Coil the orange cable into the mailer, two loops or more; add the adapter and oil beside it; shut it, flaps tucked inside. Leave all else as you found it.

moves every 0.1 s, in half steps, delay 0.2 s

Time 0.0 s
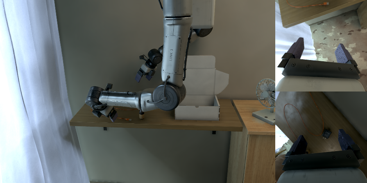C520 R502631657455586525567514573094e593550652 L458635539510572568583532454094e526589474

hold
R500498494500498500500 L498500492498498500500
R501496486500496498500 L493500480494496500500
R501492470502494498500 L488502457488490500500
R500486456502490498500 L481502435482484501500
R500480440502484496500 L475504413476480501500
R499476430502482494500 L468504397472476501500
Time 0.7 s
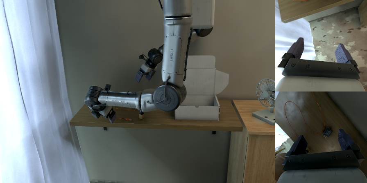C520 R502630653455586524565513575094e593550652 L456635533506576565585529457094e527589472

R499474424502480494500e502508492 L464502388468472503500
R499474420502480494500e500512488 L465502384468472503500
R501474420502480496500 L467504385470472505500
R497474422504480496500 L465504384470470505500
R499474422504480496500 L465502384472470507500
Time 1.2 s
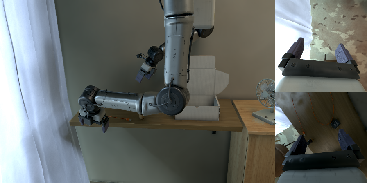C520 R503624635456588518552508585094e594551651 L448636506493590543593521471094e528588462

R499474422502480496500 L465500384472470509500
R501474422502480496500e491524484 L467500385472470509500
R499474422502480496500e489528478 L467500385472470511500
R499476426502480496500e487528477 L468500391476472511500
R499478436502482496500 L472500405478474511500
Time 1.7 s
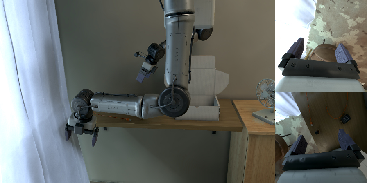C520 R502617615456589513536504593094e592555648 L439636477479597515597523491094e529587454

R500484452502488498500 L479500429484480509500
R499488468500492500500 L484498451488486506500
R501494480500496500500 L491500472
L496500490496496502500
hold
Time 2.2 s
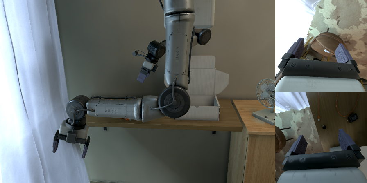C520 R502612601457590509525502597094e589561644 L433636457471595496595530504094e528585449

L502500502500500500500
hold
hold
B500500498
B501500494
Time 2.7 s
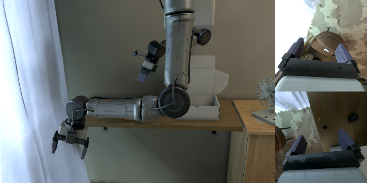C520 R502612601457590510524501597094e589562643 L433636456470595495595530505094e528585449

B502500487
R498500500 B502500480
B503500473
B504500468
B505500461
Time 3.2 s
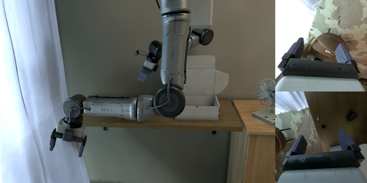C520 R505612603457590512529501596094e592562642 L429636461470595496595530501094e524585450

B506501455
B507501449
B508501444
B509501438
B510502434
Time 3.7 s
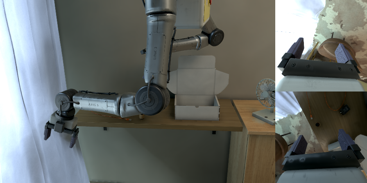C520 R513612609459590518543502590094e605562635 L417636481470595500594530486094e510585455

R500500500 B510503429
B511504425
L500500500 B512504422
B513505419
B513507416
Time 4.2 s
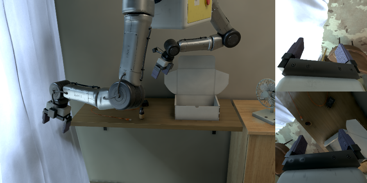C520 R529612616465590527564502577094e623562619 L403636516471595508588530463094e488585467

B512508413
B512509412
B513509410
B513511409
B511512409
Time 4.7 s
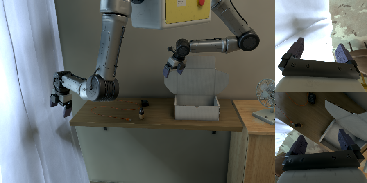C520 R547612617475590537584501554094e638562592 L397636559475595516573530438094e464585487

B510512410
B510512411
B509513413
B507513414
B506513416
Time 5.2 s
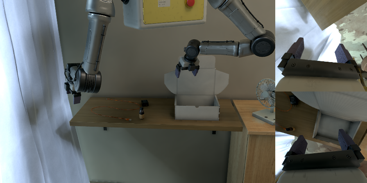C520 R565612611488590543597501525094e643561558 L405636603481595524549530418094e445585514

B505512419
B505511422
B503511426
B502511430
B502510434
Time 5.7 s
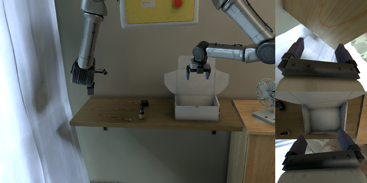C520 R579612597501590544600502496094e638562524 L423636636489595528524530408094e436585540

B502508439
B500507445
B500507450
B500506456
B500505462
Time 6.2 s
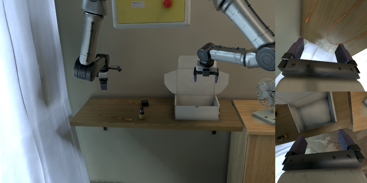C520 R587612581511590543596501472094e626562494 L445637656496595530501530405094e434585562

B500504468
B500503474
B499502481
B499501488
hold
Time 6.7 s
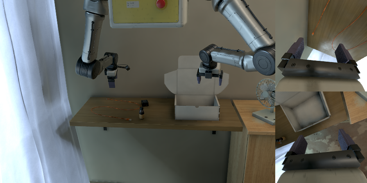C520 R589612575516590542593501462094e619562484 L456636664499595530491530405094e435585570

hold
hold
hold
hold
hold
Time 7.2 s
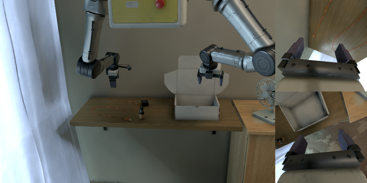C520 R589612573516590541592501461094e618562481 L457636664499595530490530405094e436585572

R500504500 L500504500
R500516500e500516500 L500516500e500516500
R500532500e500534500 L500532500e500534500
R500542500e500546500 L500542500e500546500
R500538500e502540500 L500538500e500540500
R500524500e502526500 L500524500e500526500
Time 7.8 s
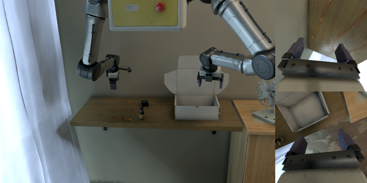C520 R589617573516590541592501461094e618565481 L457641664499595530490530405094e436588572

hold
hold
hold
hold
hold
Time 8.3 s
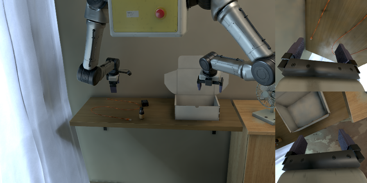C520 R589621573516590541592501461094e618570481 L457645664499595530490530405094e436594572

E506500
E522500
E548501
E578502
E608503
E633503
E654503
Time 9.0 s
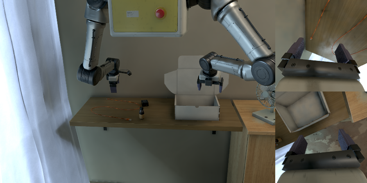C520 R589621573516590541592501461094e618570481 L457645664499595530490530405094e436594572

E668503
E675504
E673504
E665504
E650503
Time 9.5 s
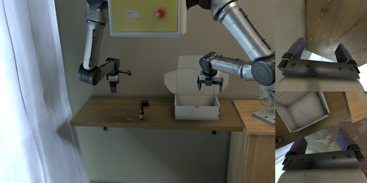C520 R589621573516590541592501461094e618570481 L457645664499595530490530405094e436594572

E629502
E602502
E570501
hold
hold
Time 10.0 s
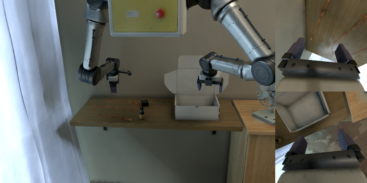C520 R589621573516590541592501461094e618570481 L457645664499595530490530405094e436594572

hold
hold
hold
hold
hold
R488502498499506506500 L495502503498502502500
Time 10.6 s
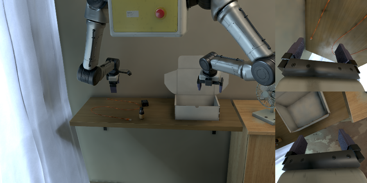C520 R589621573516590541592501461094e618570481 L457645664499595530490530405094e436594572

R474504496498514512500 L491506509497504504500
R450510493499526520500 L481512518495506507500
R433514490498536528500 L473520522492508511474
R413516488495546538500e398536481 L466524529490512515500
R401518488494552542500e379534481 L461526533488514516500
R395518487492556543500e369528482 L459526535488516516500
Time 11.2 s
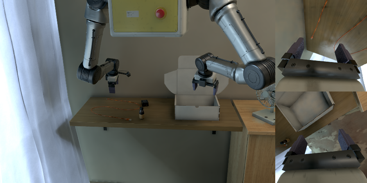C520 R581623572511592538583513446094e608575480 L454648667496596527485526405094e435593576

R395518485488556543500e369518484 L459528535486514514500
R397518485484556542500e368508487 L461528535486514514500
R399518486484556538500e372498492 L461526535486514514500
R407516487483552534500e384492494 L464524529488514514500
R419514489484544528500e402488496 L468520526488512510500
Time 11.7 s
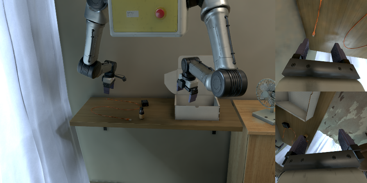C520 R552628568490595528534530411094e569581475 L443656677484598516469510406068e433588594

R445510492489532521500e429488500 L479514519491508507500
R464506495492520513500e456490500 L486508514495506505500
R482504496495510507500
hold
hold
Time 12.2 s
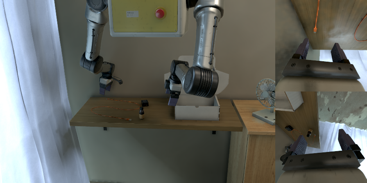C520 R537631566479595523501524403094e553578474 L436659682478597510461501408068e435585602

hold
hold
L502508500
L504518501
L506530501500502500500
L504536501
